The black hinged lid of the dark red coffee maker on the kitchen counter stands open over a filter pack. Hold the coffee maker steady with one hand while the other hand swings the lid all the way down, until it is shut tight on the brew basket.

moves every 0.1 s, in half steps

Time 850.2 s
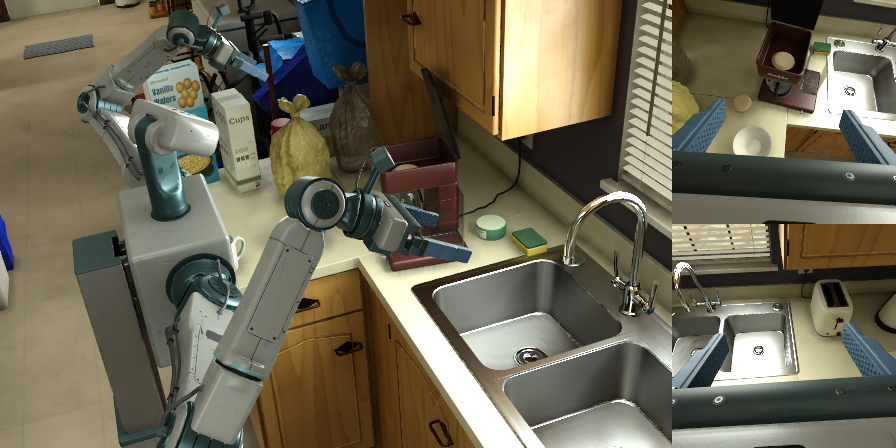C531 R530655494586546521527492404110e438694438 L440669722574564523533496406110e331687733

R498498500500500500460 L498498500500500500460
R502508514500494500460 L498498500500500500460
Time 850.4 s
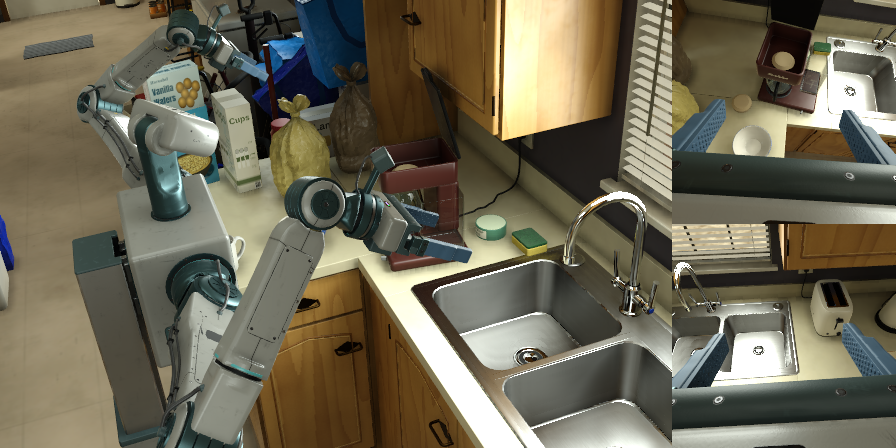C531 R530655495586546521528492404110e438694438 L440669723574564523533496406110e331687733

R511524535500484502460 L498498500500500500460
R518538556498474502500
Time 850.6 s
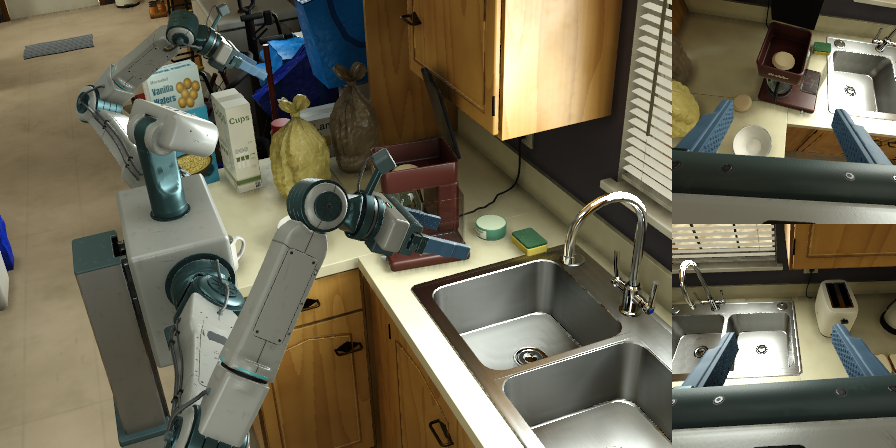C531 R531657497585547525532492406080e441696438 L440669723574563523533496406084e331687733

R524548569499468504460 L500498498500500500460
R525554575499466504460 L500498500500500500460
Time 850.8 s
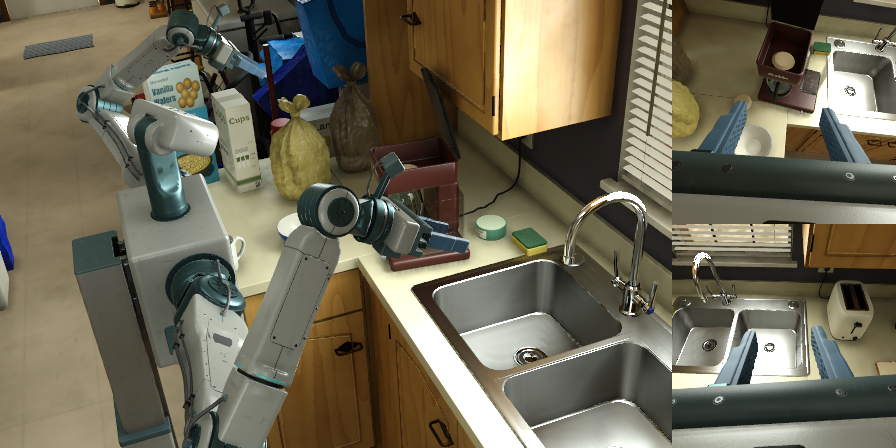C531 R533661503582548532540492409041e446699438 L440669722574564523533496406059e331687733

R523554577499466504460e606578521 L500500500500500500460
R524558585499462504469e603578526 L498500500500500500460
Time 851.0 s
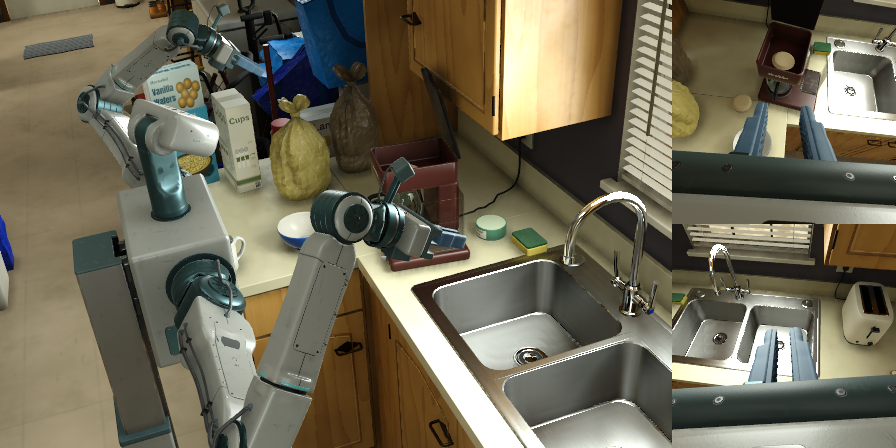C531 R535666509578549539549492413001e454705439 L440669722574564523533496406019e331687733

R526564597499458504500e613584538 L498498500500500500470
R526572609501454504500e619592552 L498498500
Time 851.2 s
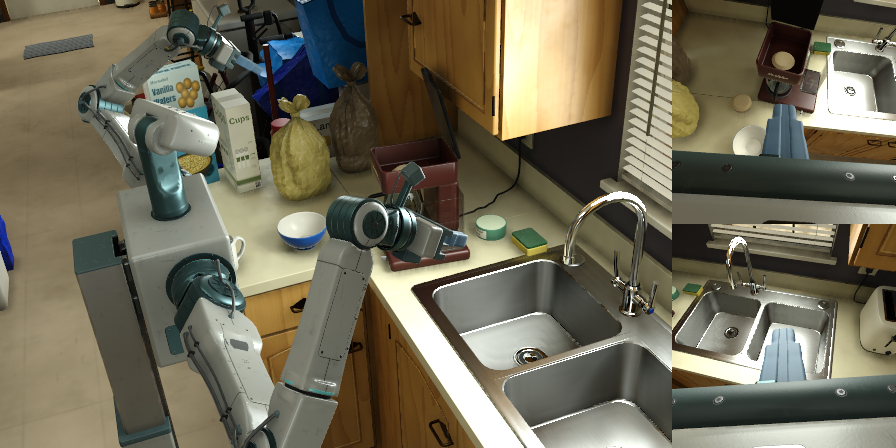C531 R538671517572550548559493419000e462711442 L440669722574564523533496406000e331688733

R525576616501452504500e629604566
R525578620501452504500e624608579
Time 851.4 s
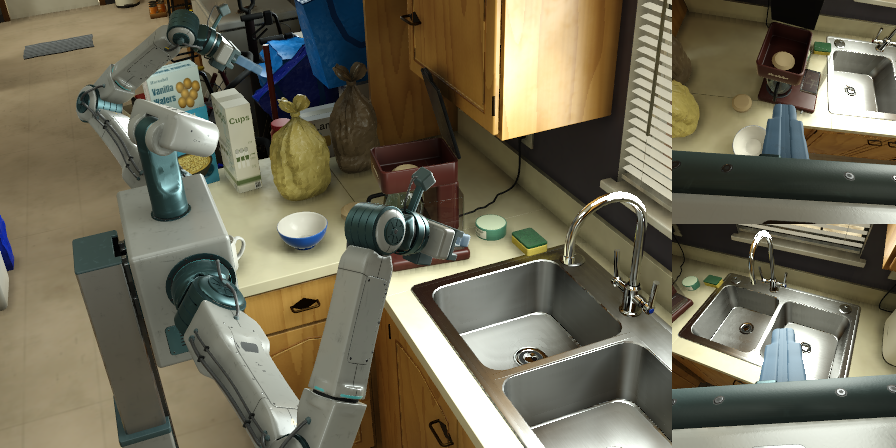C531 R540678526565551557569494428000e472719447 L440669723574564523533496406000e331687733

R523578620503452504500e620608592
R522580624503452506500e614612603
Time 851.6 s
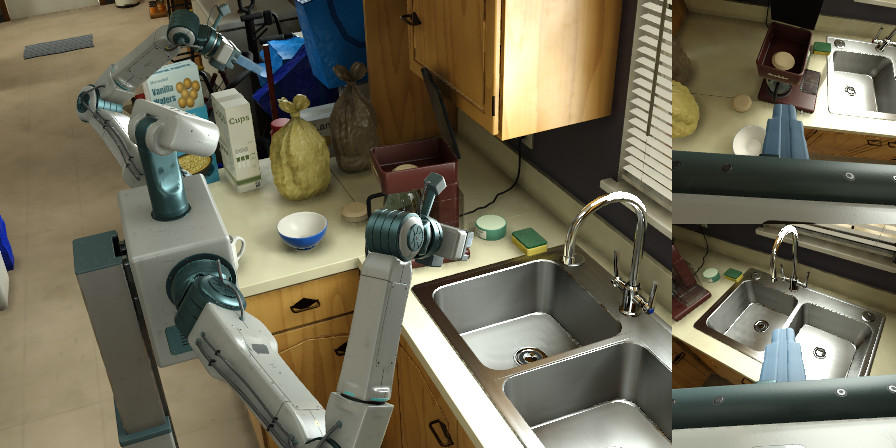C531 R542684536556551565578495437000e482727453 L441669722573564523533496406000e331687733

R518580625505452505500e603612615
R516580627507452505500
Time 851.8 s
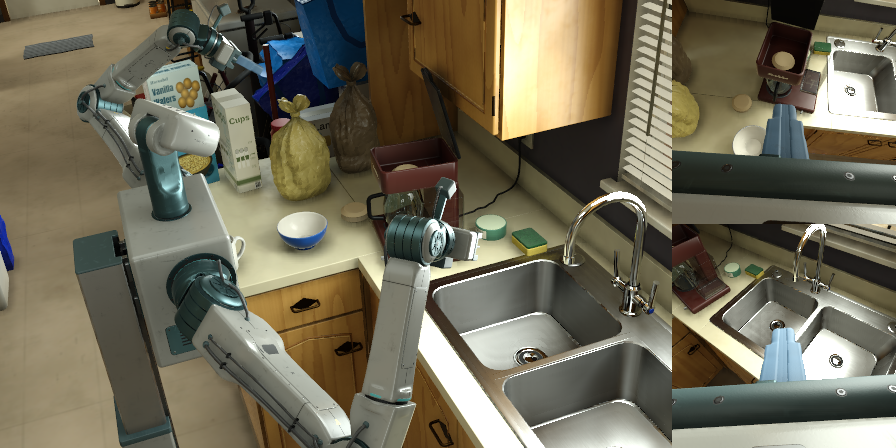C531 R544691546546551573586497448000e491736462 L441669723573564523533496406000e331687733

R514580627509452505500
R514582627509454505500
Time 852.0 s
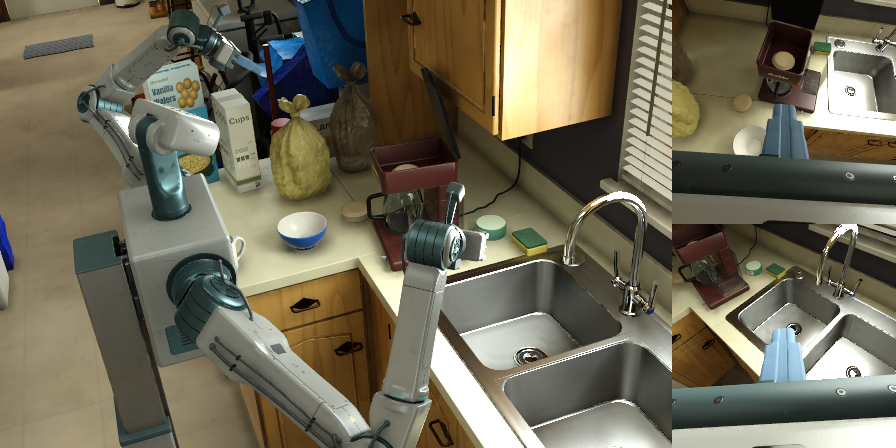C531 R545697556535550579592499460000e498745472 L441669723573564523533496406000e331687733

R512580626511456505500
R510580626511456505500
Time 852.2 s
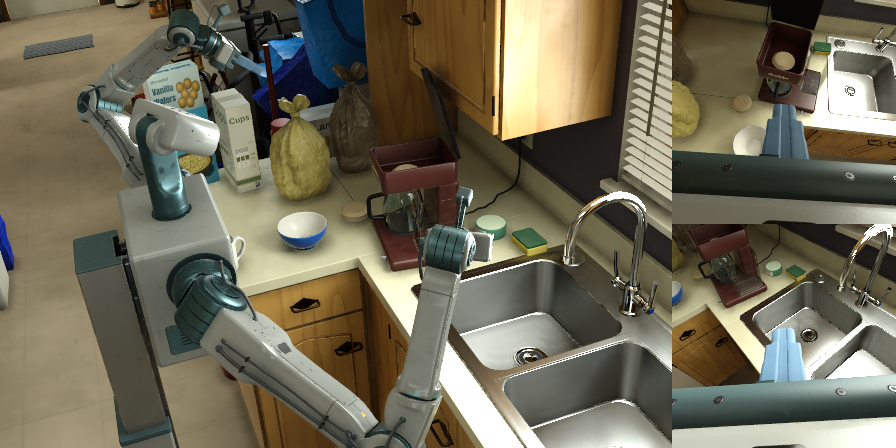C531 R547704566524548584596501472000e503754484 L441669723573564523533496406000e331687733

R508580626513458504500
R506580624513460506500
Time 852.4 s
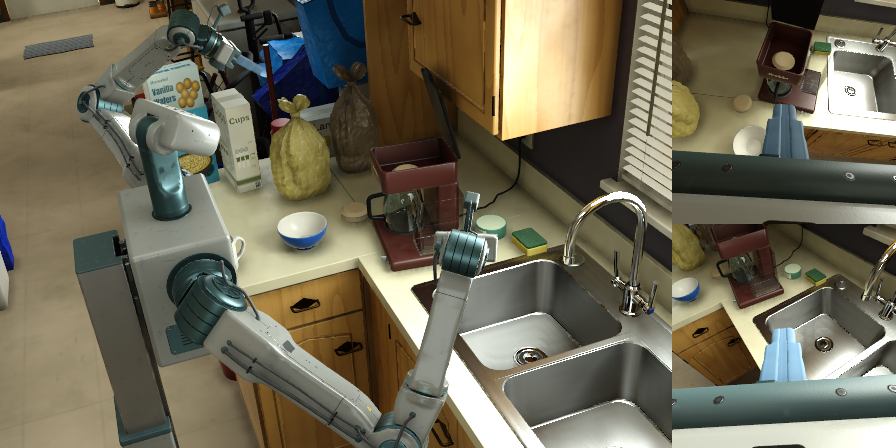C531 R548710576513545588599503483000e505762496 L441669723573564523533496406000e330687733

R504582625513462506500
R504580625513462506500
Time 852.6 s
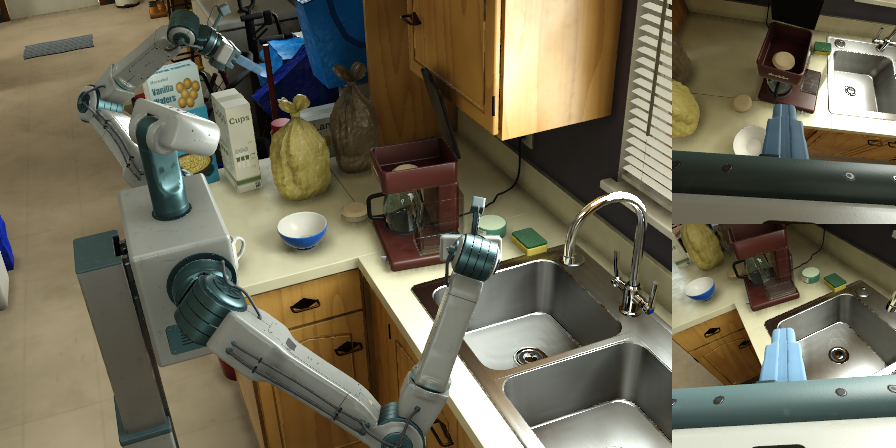C531 R548717586503542591600506494000e506769508 L440669723573564523533496406000e330687733

R502580625515464506500
R501580623515466506500
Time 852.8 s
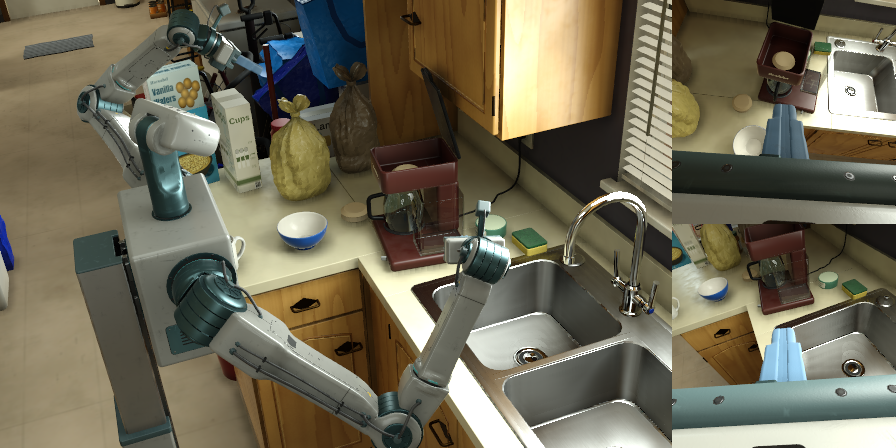C531 R549724596493538592600507505000e506775521 L440669723573564523533496406000e330687733

R499580623515468506500
R497580622515468506500 L511504507500504500500
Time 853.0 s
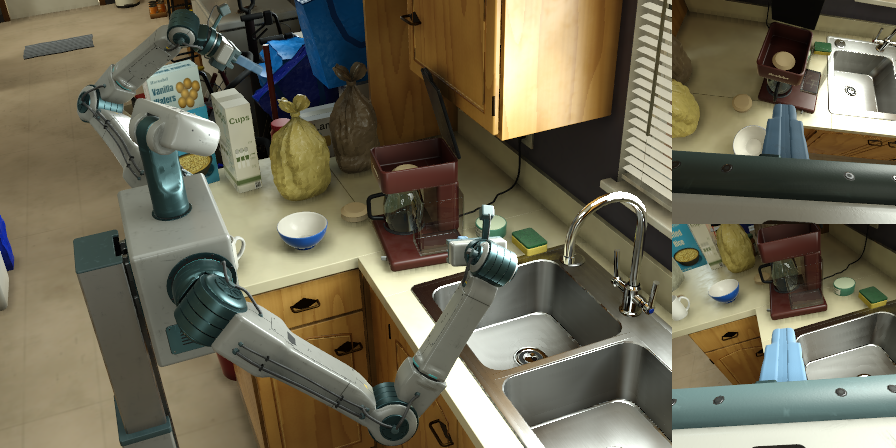C531 R549730606484534593599509514000e504779532 L440669723573564523533496406000e330687733

R495580622515470506500 L533516521500508498500
R493578622515470506500 L556526538500512498500
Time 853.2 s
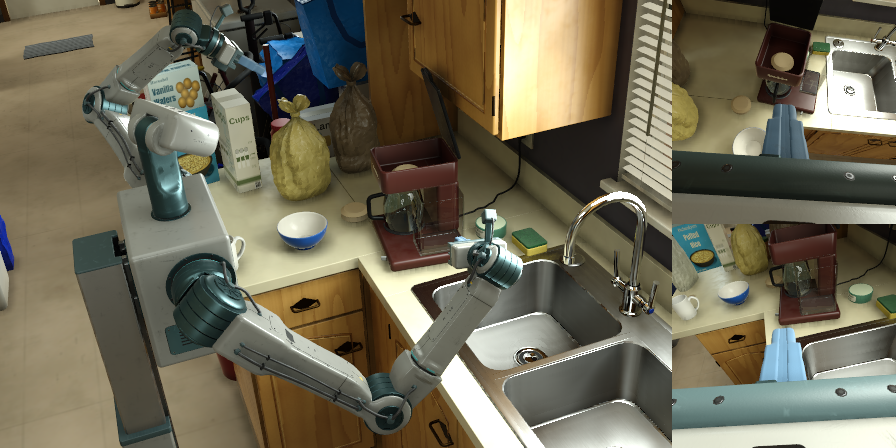C531 R548737616475530592597510523000e501782542 L443670724574563522531496405000e333689735

R494580624513472506500 L572534552500512498500
R494580624513474506500 L581538557500512498500
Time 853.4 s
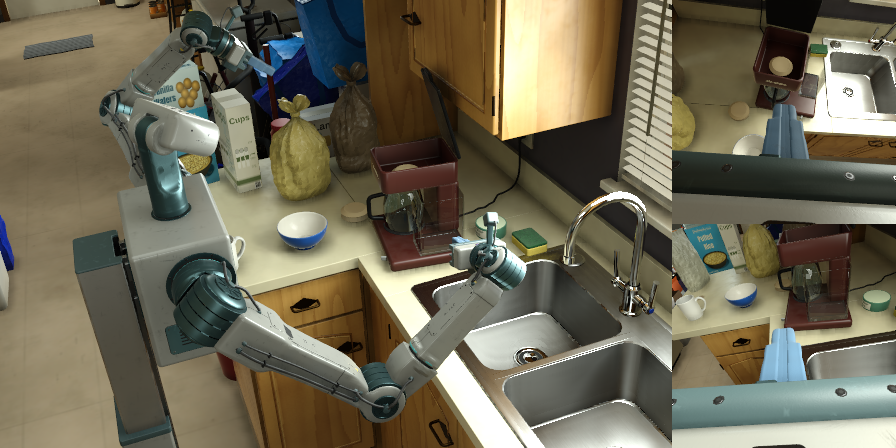C531 R548743626467526591595510531000e499784552 L449673729575563519527496404000e341695741

R489580621513476504500 L583540557499512496500e622594563
R484578617515478504500 L587540556499510496500e627600555
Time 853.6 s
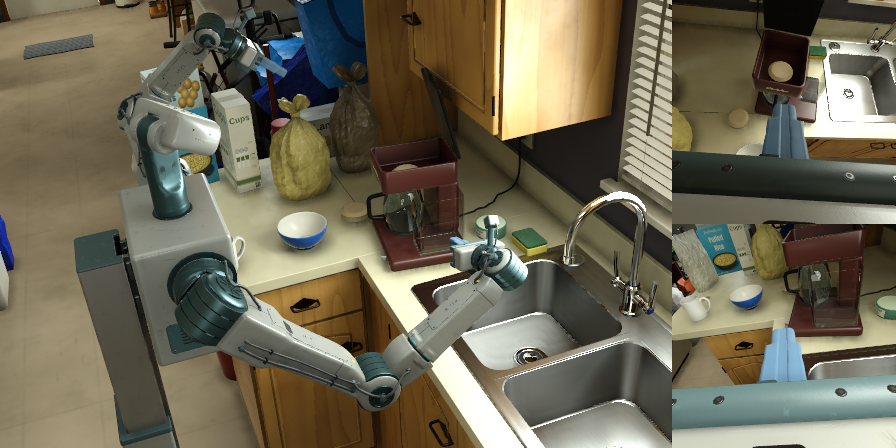C531 R548750636461522589592511538000e496784560 L456677734576563516524495403000e350702746

R482578618515478504500 L593542557499508494500e644614548
R481578620513480504500 L600542562499506494500e661620536
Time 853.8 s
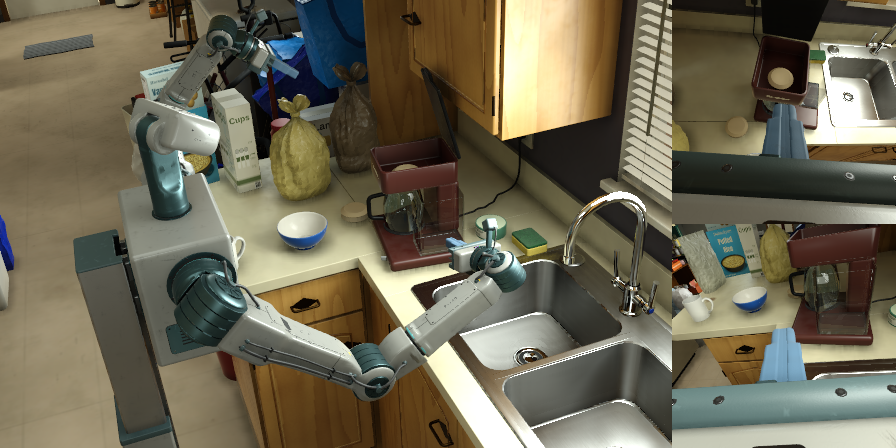C531 R546756646455518588589510544000e494784567 L463680739578561514521495402000e360711751

R479580620513482504500 L606542566497504494500e671620522
R477580620510484503500 L611540567497502494500
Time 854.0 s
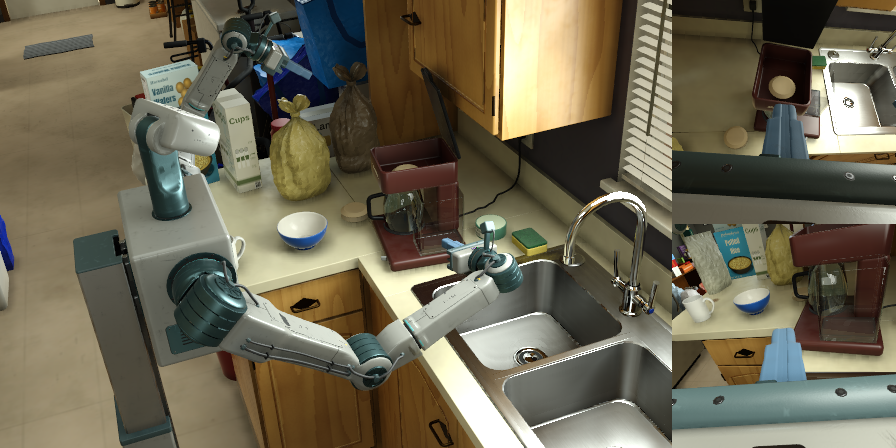C531 R545763656450514586587510549000e492782574 L472684745579560512520493402000e373720753

R475580619510486501500 L612534565
R470580615508488499500 L614526562499498496500
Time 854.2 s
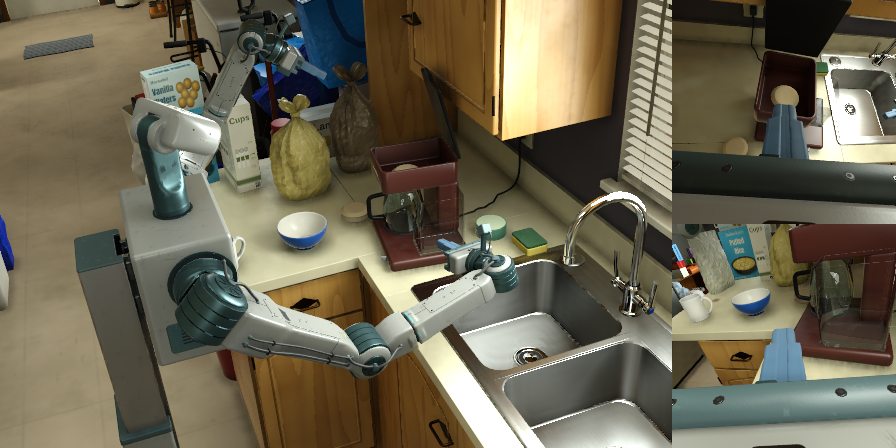C531 R543769666447512584585509553000e492780580 L481687751580559511520492402000e387728753

R466580614508492499500 L614518561
R461580611506494497500 L616508562502496498500
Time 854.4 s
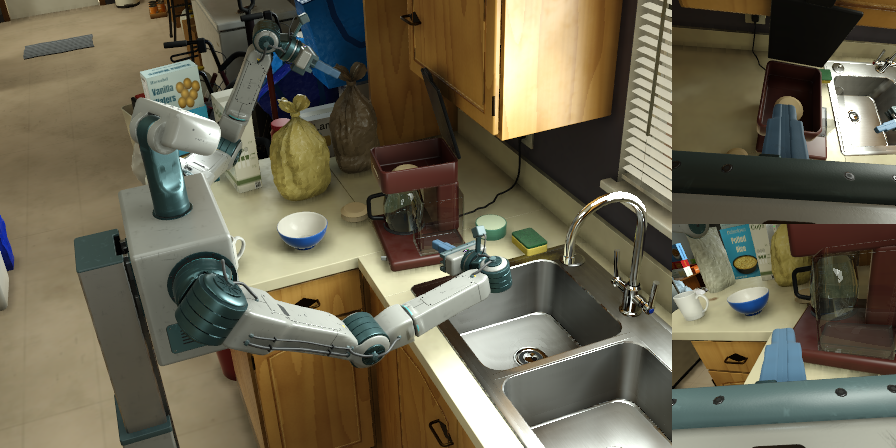C531 R541776675444510583583507555000e491776585 L490688756580559511520492402000e401734751

R461578607503496495500 L618500562502494498500
R460572599501498492500 L618486562504492499500
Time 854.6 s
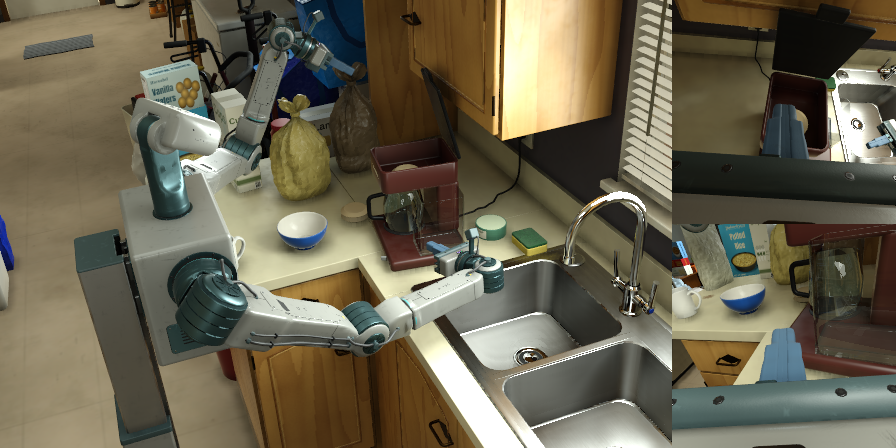C531 R538782684443509582582506556000e492772589 L500689762580558512521492403000e414737748

R458568589499500490500 L615472558504492499500
R458562577496502488500 L608460551506490501500
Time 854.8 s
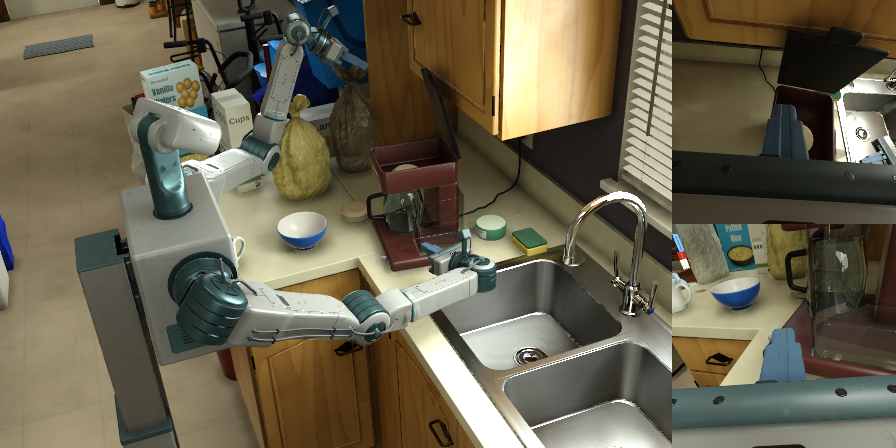C531 R535788692443511582582504557000e492768593 L509687767580559514523492403000e427737744

R457556569494504487500 L595450545507490503500
R467542549494504487500 L569454531507492503500
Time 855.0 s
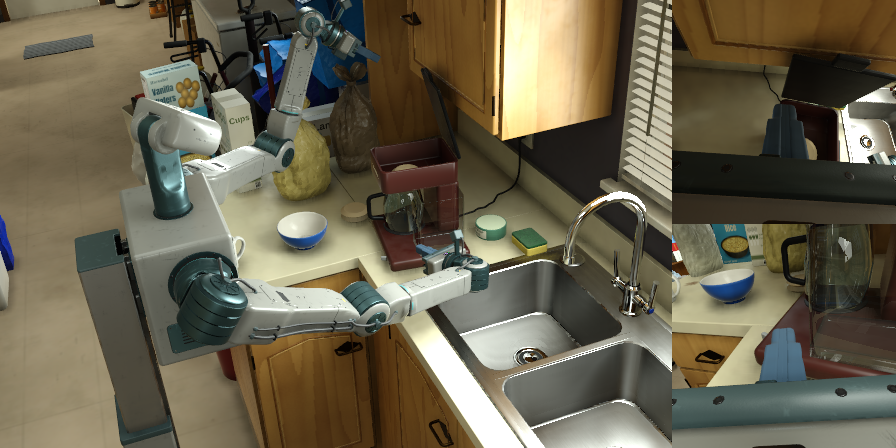C531 R532793697445514582583502556000e493764596 L517684770579559517525494403000e438733739

R476522528 L539466517
hold
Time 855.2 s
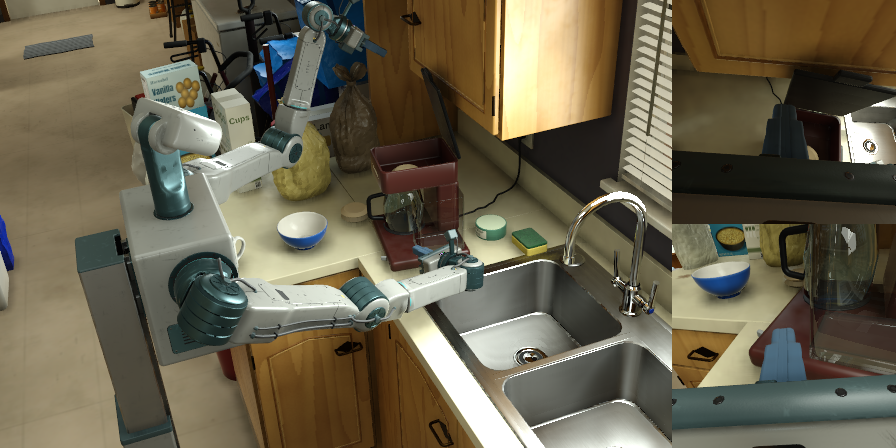C531 R530795700445516582583500555000e492762598 L521682772578560518526495404000e444729736

hold
R493496497500500500500
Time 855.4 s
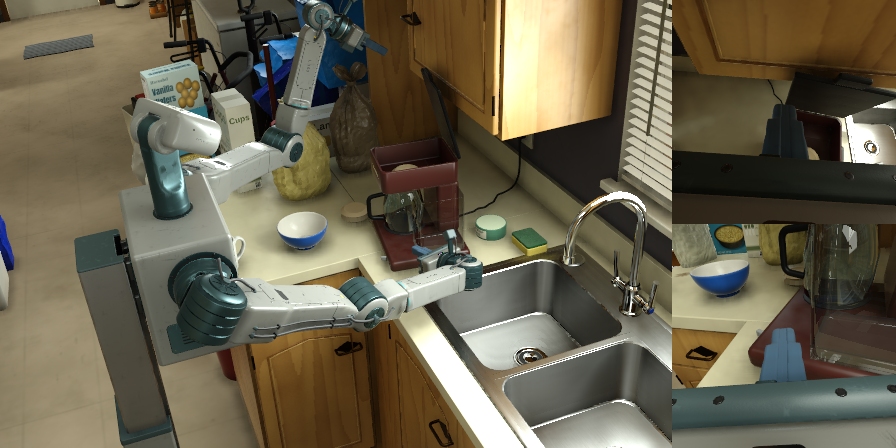C531 R530795700446516582583500555000e492762599 L521681772578559519527496404000e445728736

hold
hold
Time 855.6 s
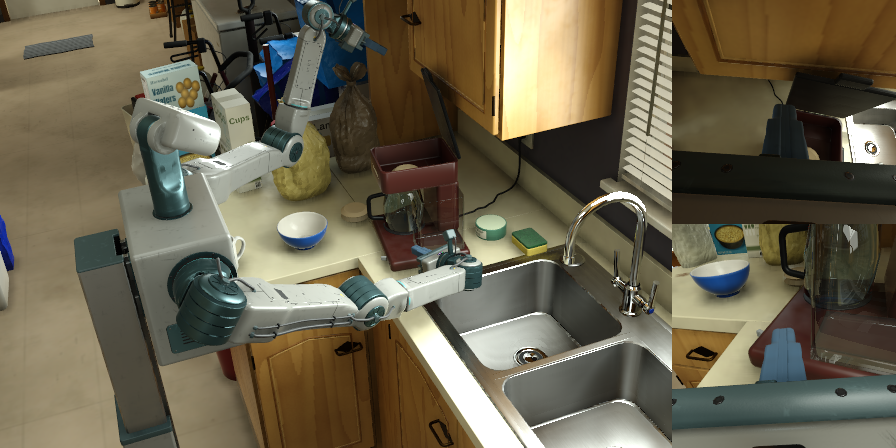C531 R530796700446516582583500555000e492762599 L521681772578559519527496404000e445728736

hold
hold
hold
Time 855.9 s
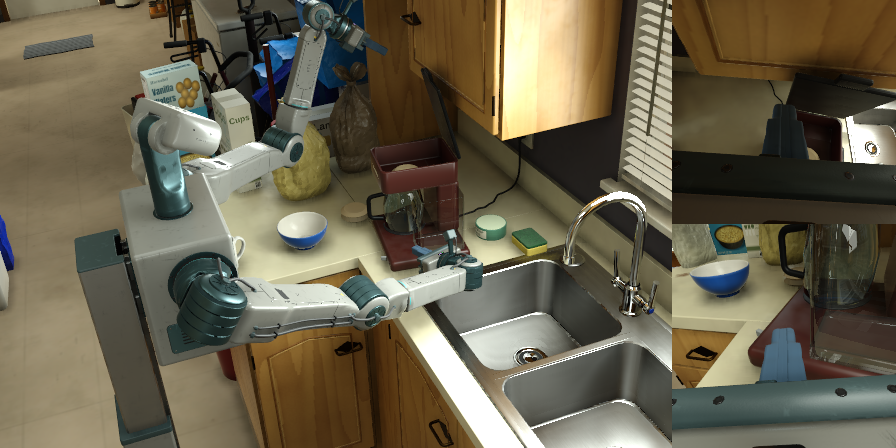C531 R530796700446516582583500555000e492761599 L521681772578559519527496404000e445728736

hold
L495494495
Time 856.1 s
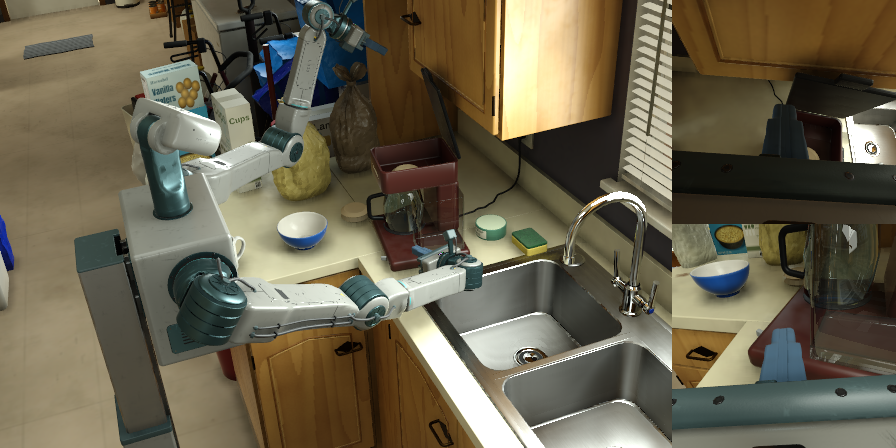C531 R530795700446516582583500555000e492761599 L521681772578559519527496404000e445728736

L495494493
L495492493
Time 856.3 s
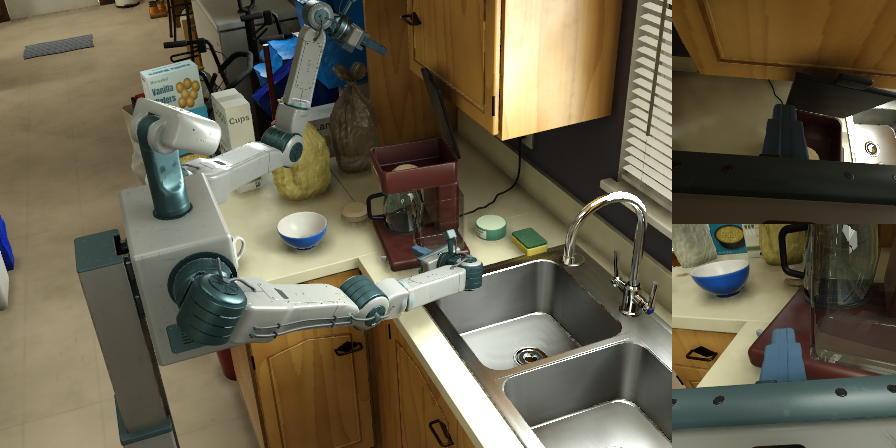C531 R530795700446516582583500555000e492761599 L521681772578559519527496404000e445728736

hold
hold
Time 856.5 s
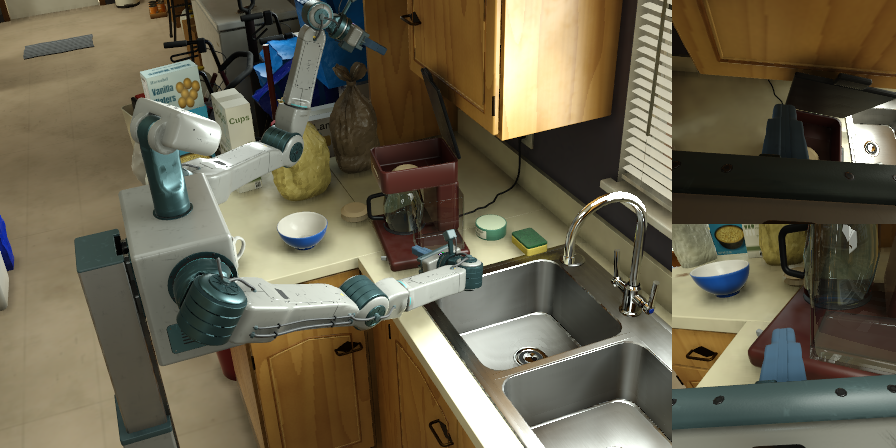C531 R530795700445516582583500555000e492761599 L520680772578559519527496404000e445728736

hold
hold
R497504507500504498500 L519498475503502504500
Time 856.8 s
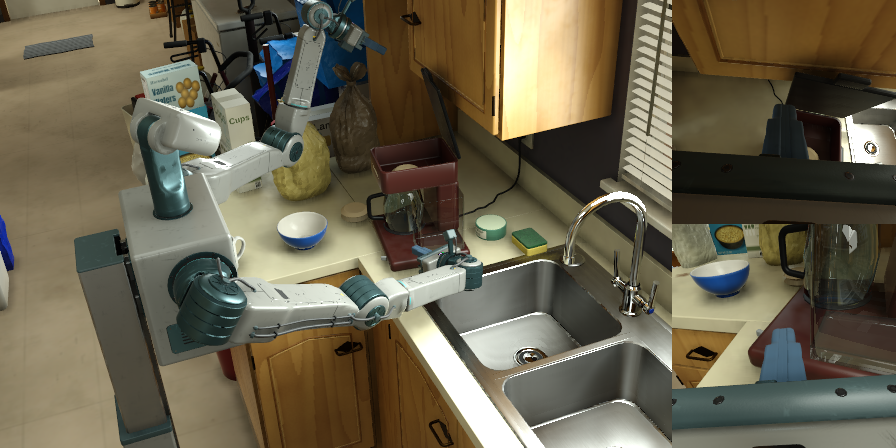C531 R530795700446516582583500555000e492761599 L520680772578559519527496404000e445728736

R499512518499508496500 L540498452503504506500
R495520521499510496500 L555500434503506510500
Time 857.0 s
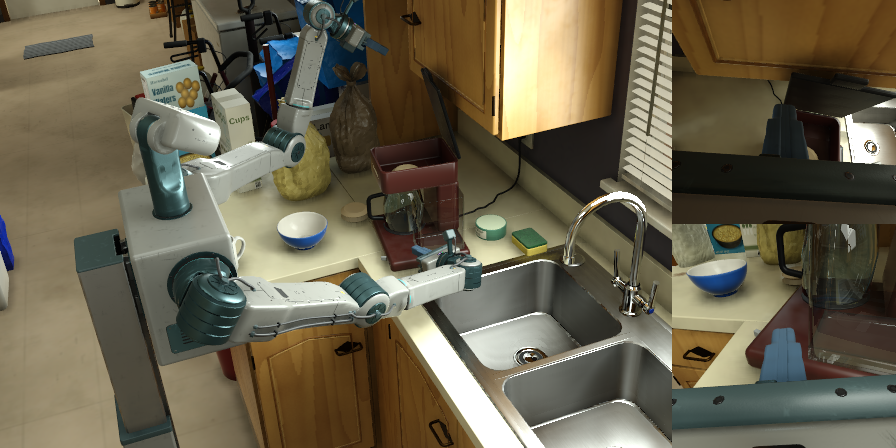C531 R530796702447517583584499554000e493759599 L522681770578560519526497404000e447728734

R492528515497510496500 L562498428501506510500
R487528506498508498500 L561498429501506510500
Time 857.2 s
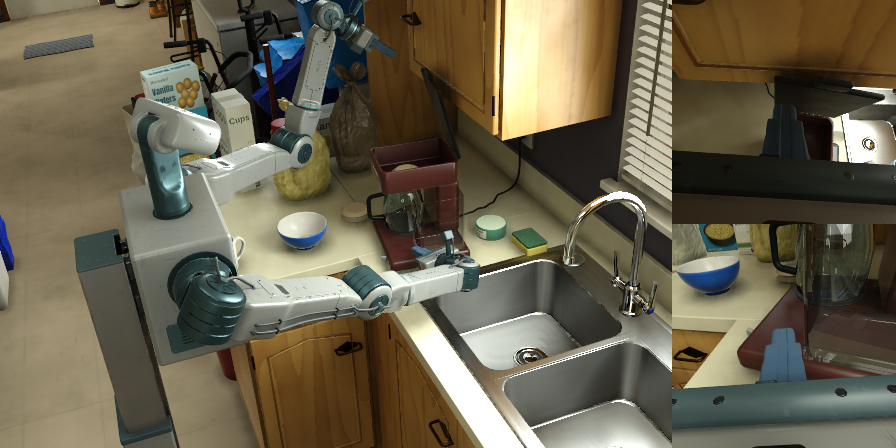C531 R530799704449517585586499552000e494756600 L528681764576562518525498403000e453727730

R482524501498504500500 L555498434501506510500
R481520497498502502500 L551498436503506510500
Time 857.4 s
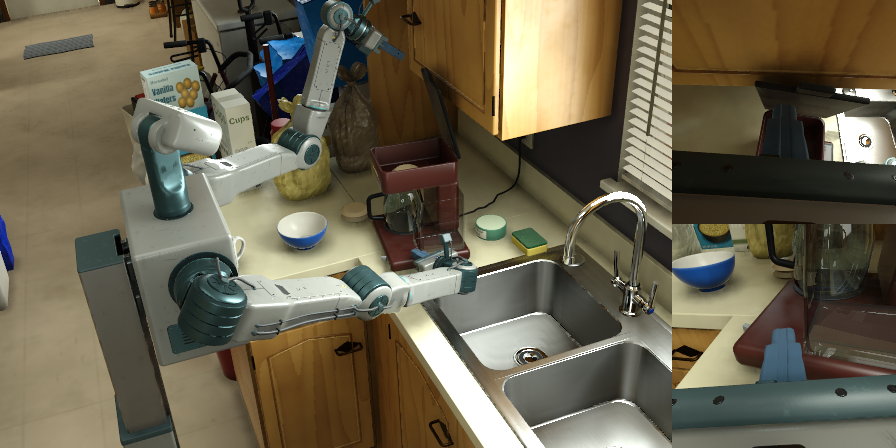C531 R529801705451518585587499550000e494756601 L533681759575564517523499403000e458726726

R481516493498502502500e509486505 L546498441503506508500
Re510484503 L534498457
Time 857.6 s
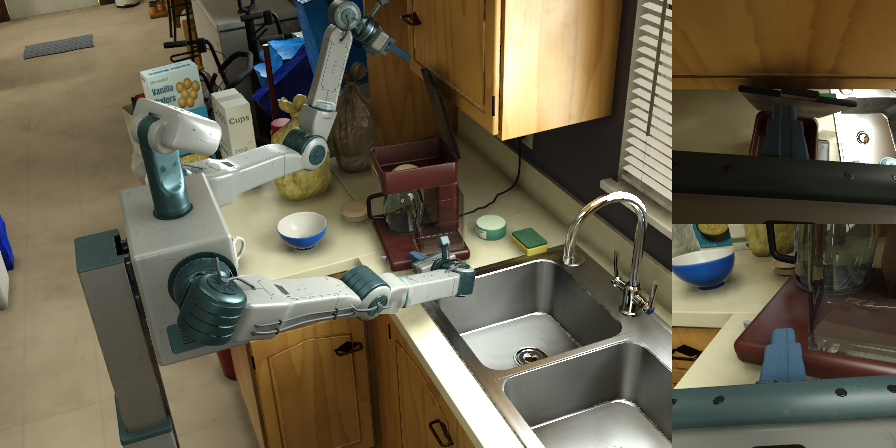C531 R528803705451518585587500550000e494756601 L536681754573566516522500402000e462725722

R491504491 L520498473
L507498489500502502500
